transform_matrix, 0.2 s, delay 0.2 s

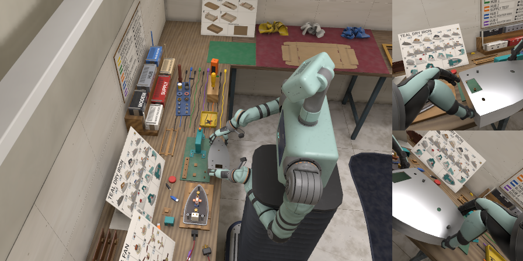R 315 -281 110, 8 14 -99, 99 7 9, 63, tips 11 1 105, 19 81 107, 4 74 105. L 300 -103 101, 17 -57 -81, -98 -16 -9, 64, tips 11 -1 105, 19 -77 106, 5 -78 105. Base. Camera 275 881 1487, 9 -67 -74, -99 -12 -1
right matrix: -0.086 0.993 0.079 0.315 0.988 0.074 0.136 -0.281 0.129 0.089 -0.988 0.110; gripper: 0.063; thumb: 0.011 0.001 0.105; index: 0.019 0.081 0.107; middle: 0.004 0.074 0.105
left matrix: 0.081 -0.983 0.166 0.300 -0.806 -0.163 -0.569 -0.103 0.586 -0.088 -0.806 0.101; gripper: 0.064; thumb: 0.011 -0.001 0.105; index: 0.019 -0.077 0.106; middle: 0.005 -0.078 0.105
base: 0.000 0.000 0.000

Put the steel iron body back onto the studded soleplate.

right matrix: -0.080 0.994 0.068 0.331 0.988 0.070 0.141 -0.223 0.135 0.078 -0.988 0.135; gripper: 0.048; thumb: 0.013 0.019 0.105; index: 0.020 0.075 0.108; middle: 0.005 0.061 0.103
left matrix: 0.065 -0.988 0.141 0.320 -0.806 -0.136 -0.576 -0.053 0.589 -0.076 -0.805 0.126; gripper: 0.046; thumb: 0.014 -0.016 0.105; index: 0.019 -0.070 0.106; middle: 0.005 -0.070 0.105
